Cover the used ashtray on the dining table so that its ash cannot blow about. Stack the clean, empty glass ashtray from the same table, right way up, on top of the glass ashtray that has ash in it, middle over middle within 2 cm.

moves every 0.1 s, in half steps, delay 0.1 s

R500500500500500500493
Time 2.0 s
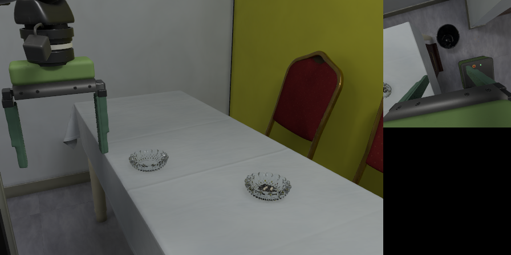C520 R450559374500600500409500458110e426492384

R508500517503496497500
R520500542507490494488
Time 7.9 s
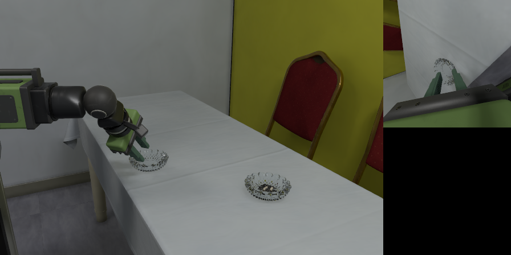C520 R466604474524575561472566430031e425554432

R500526500e499530496
hold
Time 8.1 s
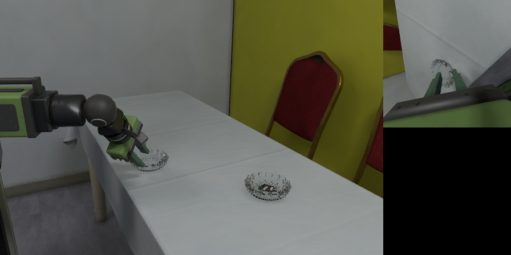C520 R466608474525574562472567431031e424558432

hold
hold
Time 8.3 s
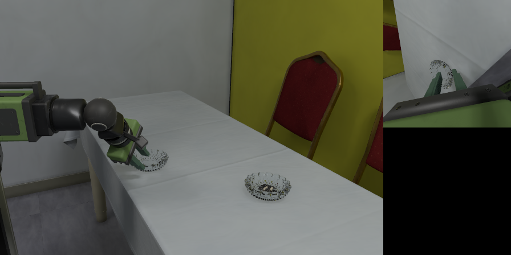C520 R466610474525574562473567431031e424560432

R486508512494494501500
R477518524488490503500
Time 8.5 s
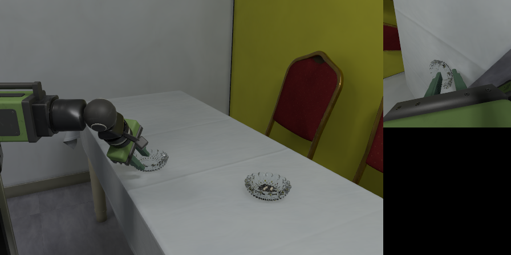C520 R466610474525574562473567431031e424560432

R478530530481490507500
R489536529477494508500
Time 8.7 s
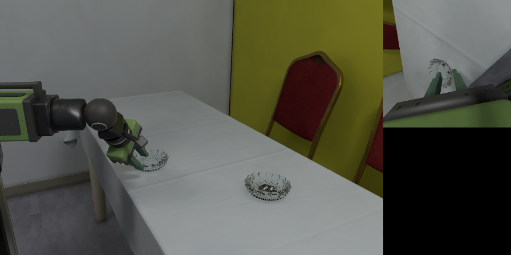C520 R464611476523576561474565429031e424560433

R499536523476496510500
R502530518477498508500
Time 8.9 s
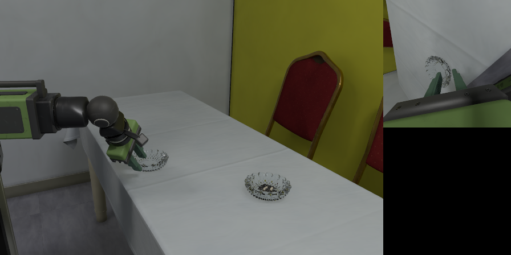C520 R463613478520580557474560425031e425560438

R503524512483500506500
R502516508487500505500
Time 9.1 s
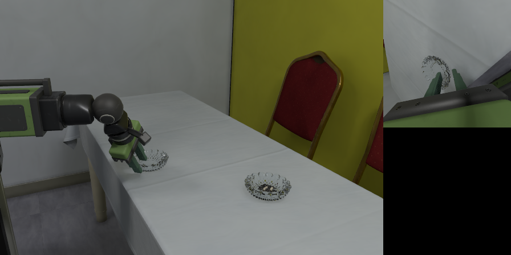C520 R463616480518584552473555421031e427560442

R501510504
hold
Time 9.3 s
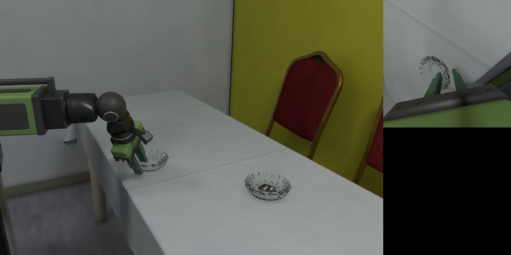C520 R463617481517586548472551418031e427560444

hold
R500500500500500500469
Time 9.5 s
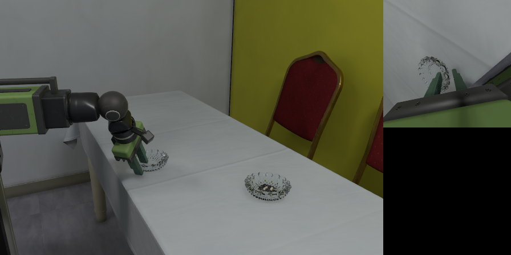C520 R463618481516587547472549418031e428560445

hold
hold
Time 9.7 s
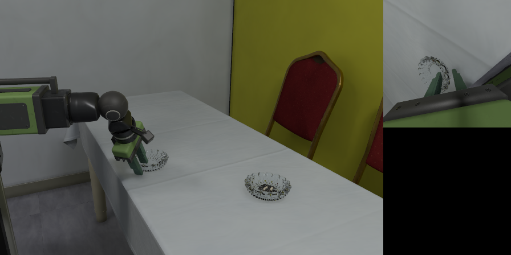C520 R463618481516587547472549418025e428560446

hold
hold
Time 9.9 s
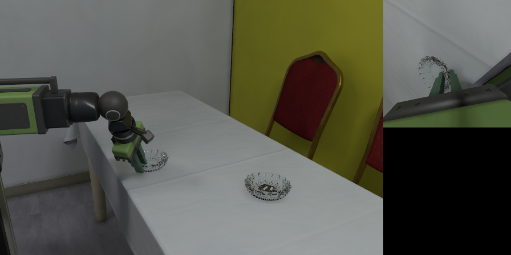C520 R463618481516587547472549418017e428560446

hold
R500496500
R500484500e500484500
R500468500e500468500
R500458500e500460498
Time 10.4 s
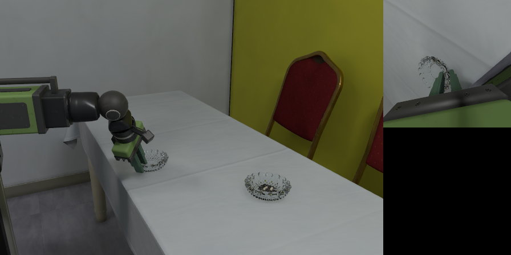C520 R463618481516587546472549417017e428559446

R500462498e497466497
R500474498
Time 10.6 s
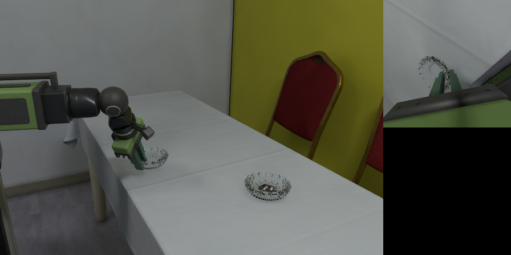C520 R463615481515587546472549417017e428556446

hold
hold
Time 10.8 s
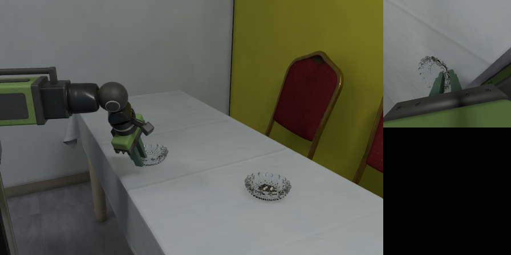C520 R463612481515587546472549417017e428554446

hold
R500498500504500499500
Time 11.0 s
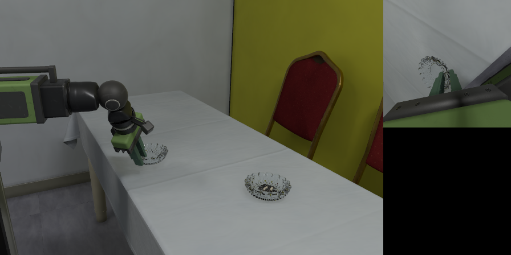C520 R463612481515587546472549417017e428553446

hold
R502496500
R511492493507506496500
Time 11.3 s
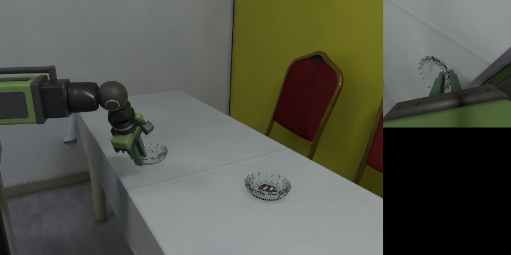C520 R463612481516587547472549418017e428554446

R523486486511512495500
R545480475515520494500
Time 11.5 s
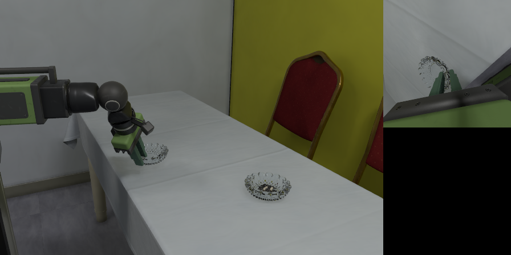C520 R464612481516587547472550418017e428554445

R568476465517530492500
R587474459517538492500
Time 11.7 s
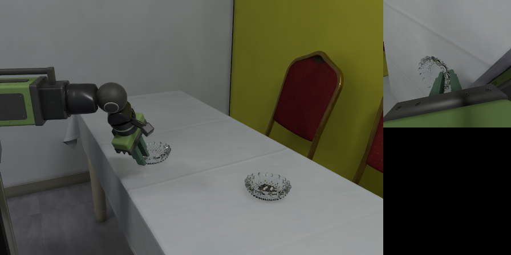C520 R466611479519585549469553421017e428554443

R600476453515542492500
R606482452509546494500
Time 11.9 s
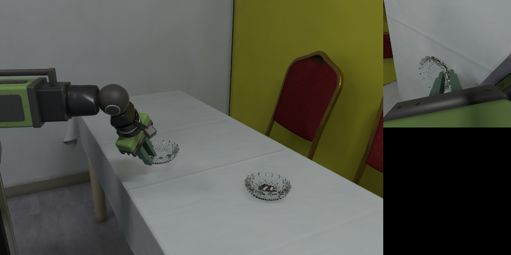C520 R473609476526582551463557427017e430554439

R610488451505546497500
R612494453503548497500
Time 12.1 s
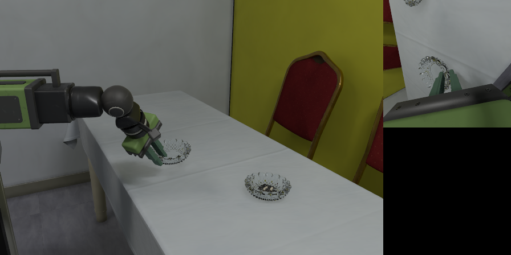C520 R481608472533580550455560434017e434554437

R614496452501548498500
R616496454501548498500
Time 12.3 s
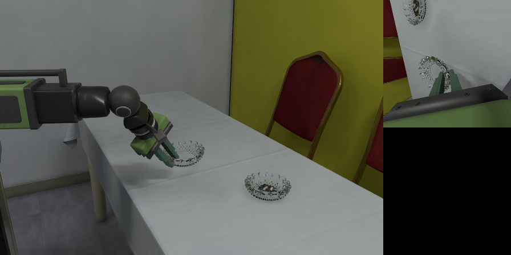C520 R490607469539580545447560440017e438554436

R617494455501548498500
R617494457501548498500
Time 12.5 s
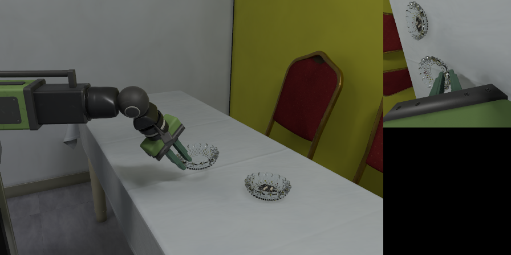C520 R499608465545580540439560448017e443554437

R619496457501548498500
R619496457501548498500
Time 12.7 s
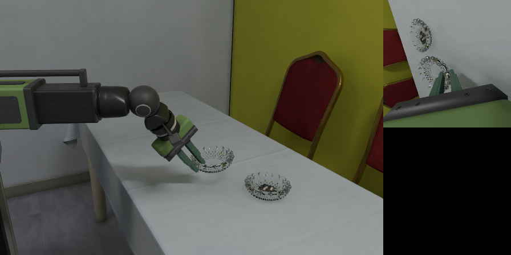C520 R508607462550580534433560457017e450554437

R620496459501548498500
R614496460501544498500
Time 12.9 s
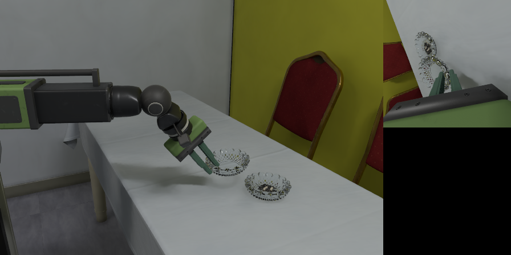C520 R518607458554580527428560466017e457554438

R605496467500540498500
R588494473500534498500
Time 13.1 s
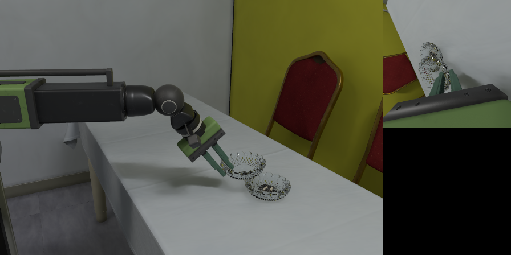C520 R527607455557580520424560476017e464554440

R567494480500526498500
R542494486500516498500
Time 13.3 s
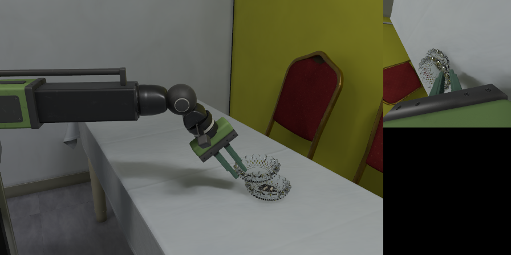C520 R535607452558580513421560484017e471554441

hold
hold
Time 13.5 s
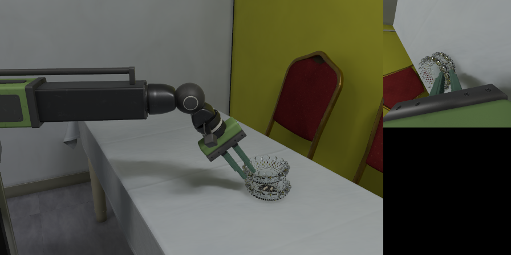C520 R539607451559580510421560489017e475553442

R500496500
R500496500499500496500
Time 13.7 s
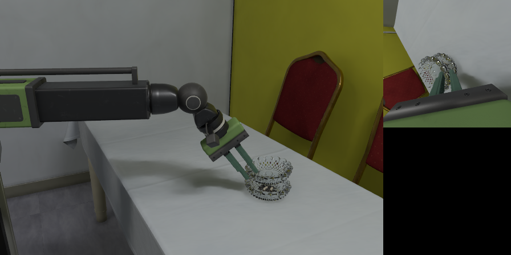C520 R540607451559580509421560489017e476553442

hold
hold
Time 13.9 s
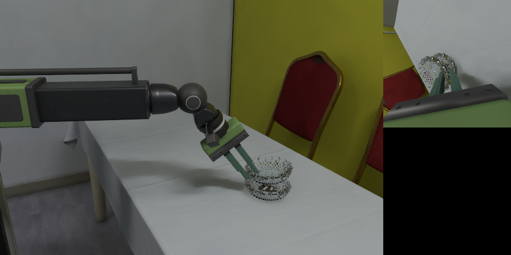C520 R540607451559580509421560489017e476553442

hold
R498508500499500504500
R498518499499500513500
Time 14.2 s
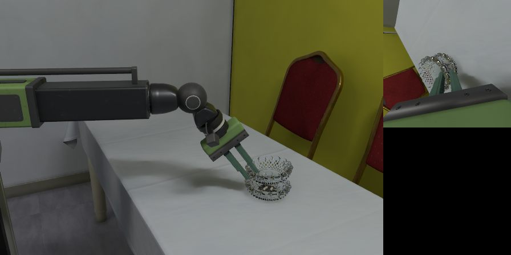C520 R540607451559580509421560489017e476553443

R498524499498500517500
R500522500498500517500
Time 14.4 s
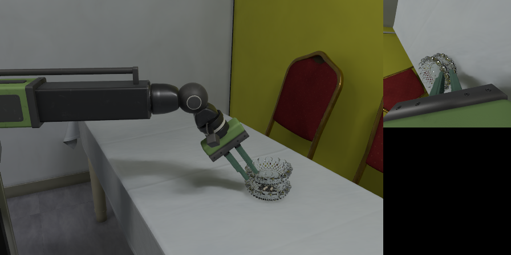C520 R540608451557582508419558489017e477554443

R500516500499500513500
R500510500498500509500
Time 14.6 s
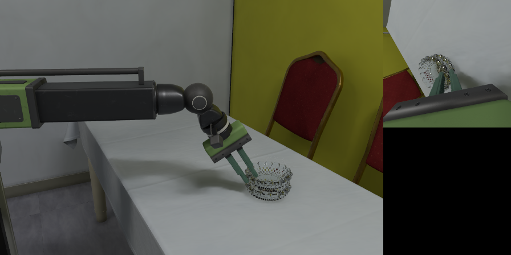C520 R540611451553585508416553489017e480554443

R500506500499500504500
hold
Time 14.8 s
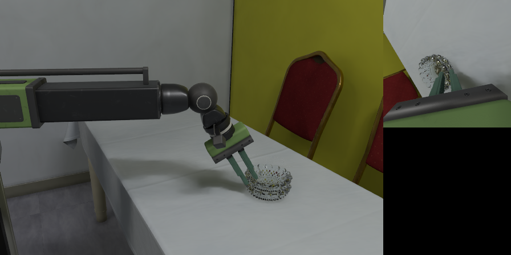C520 R540612451550587507414550488017e482554443

hold
hold
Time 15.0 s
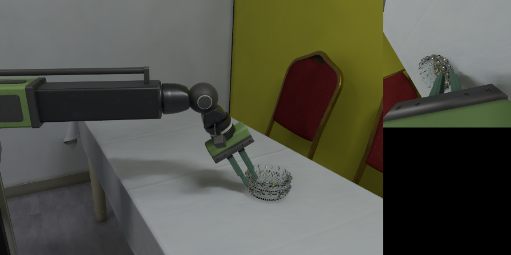C520 R540612451549587507414550488017e482554444

hold
hold
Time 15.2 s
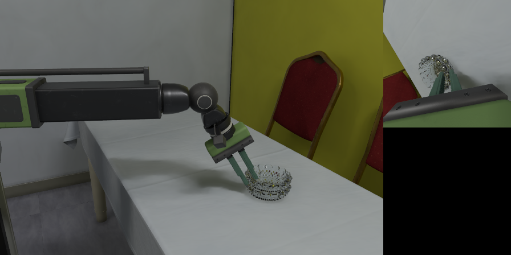C520 R540612451549587507414550488017e482554444

R500498500500500498500
hold
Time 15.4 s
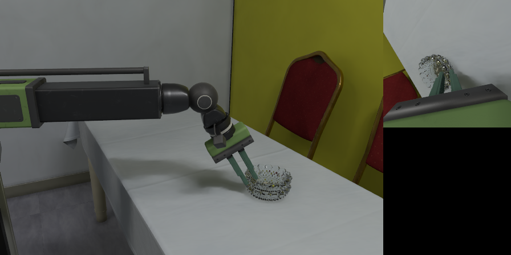C520 R540612451549587507414550488017e482554444

hold
hold
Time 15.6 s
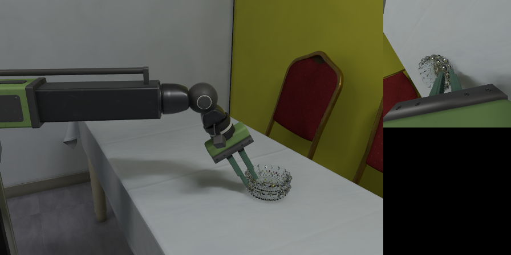C520 R540612451550587507414550488017e482554444

hold
hold
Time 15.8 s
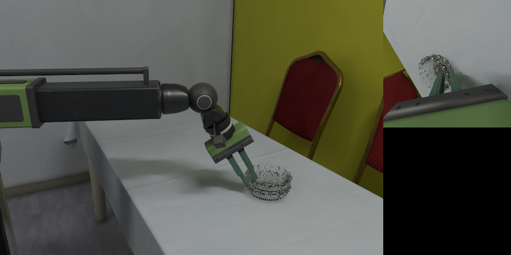C520 R540612451550587507414550488017e482554444

hold
hold
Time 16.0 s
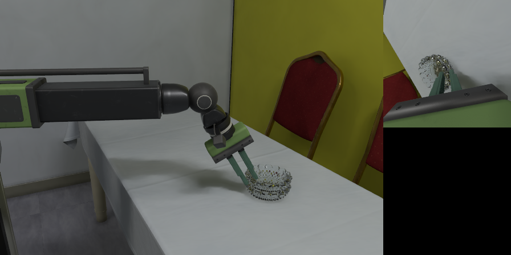C520 R540612451550587507414550488017e482554444

hold
R500500500500500500515
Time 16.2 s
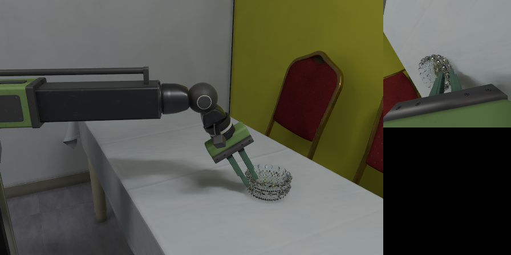C520 R540612451550587507414550488017e482554444

hold
hold
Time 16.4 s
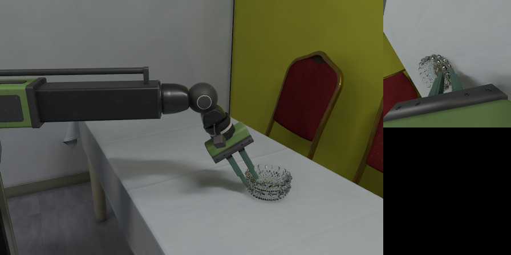C520 R540612451550587507414550488026e482554444

hold
R498498499
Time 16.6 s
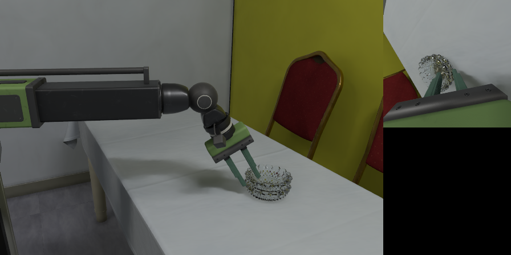C520 R540612451549587507414550488032e482554444

R493494498501500494500
R483484496503500487500
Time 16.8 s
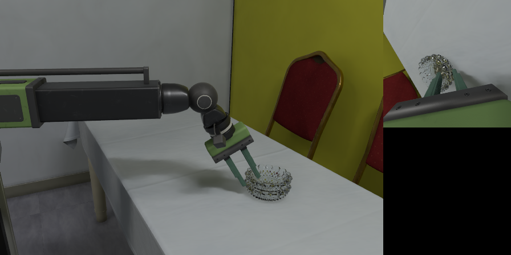C520 R540612451550587507414550488032e482554444

R464472494503500479500
R440464492504500474532
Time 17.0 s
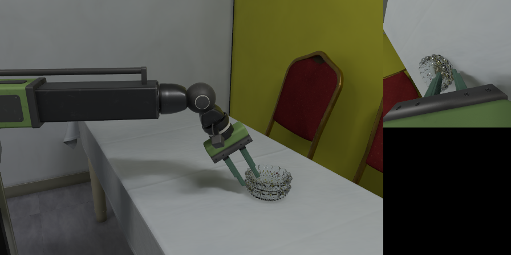C520 R539611451552585507415552488032e480554443

R419462489504500472500
R408466487505500476530
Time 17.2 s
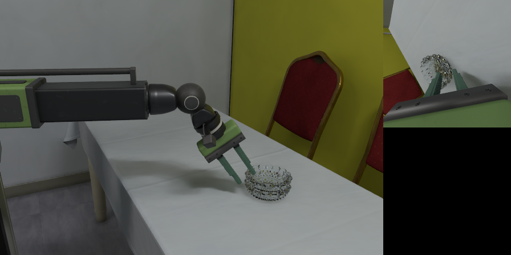C520 R536608450557582508419558489040e472554442

R413474488502500483500
R430484490502500489500
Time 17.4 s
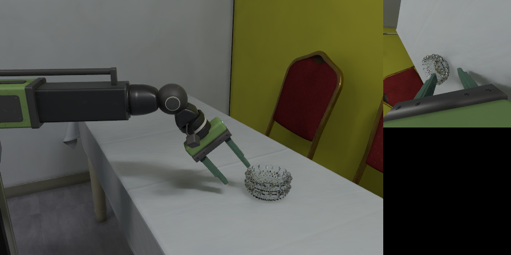C520 R528605449563577509423564490069e461554441

R457492494
hold
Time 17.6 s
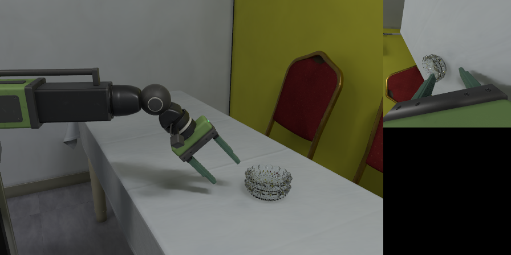C520 R522604448566575509426567490070e453554440

hold
hold
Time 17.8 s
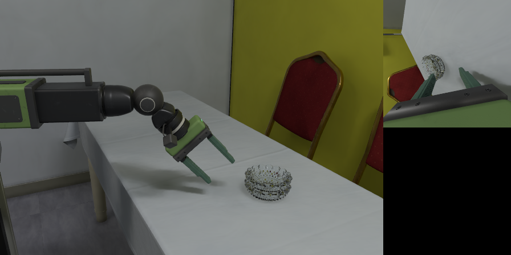C520 R520603448567574509427567490070e450554439

hold
hold
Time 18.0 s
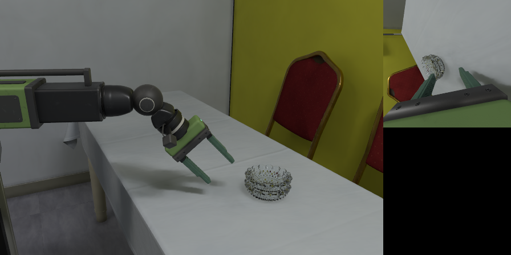C520 R519603448567574509427567490070e450554439

hold
hold
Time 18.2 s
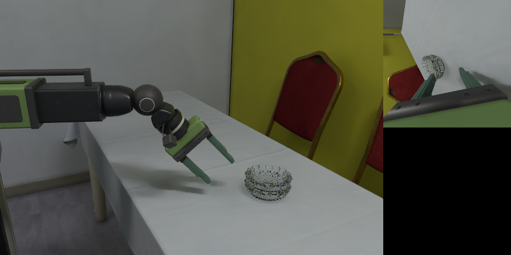C520 R519603448566574509427567490070e450554439

hold
hold
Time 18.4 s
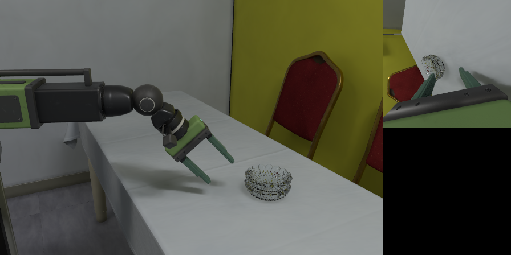C520 R519603448566574509427567490070e450554439

hold
hold
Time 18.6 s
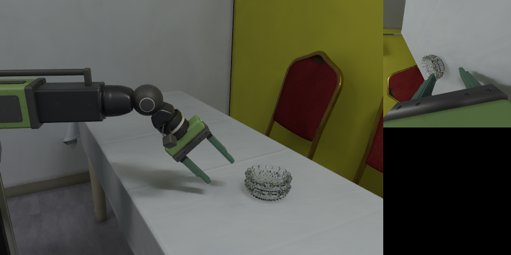C520 R519603448566574509427567490070e450554439

hold
hold
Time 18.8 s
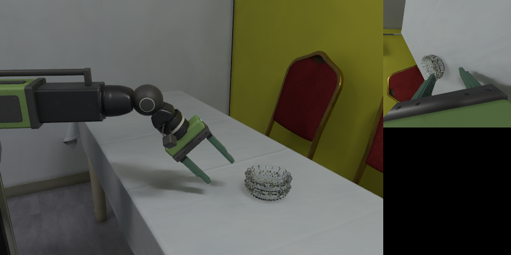C520 R519603448566574509427567490070e450554439

hold
hold
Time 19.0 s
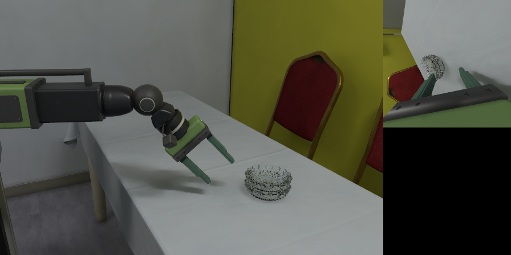C520 R519603448566574509427567490070e450554439

hold
hold
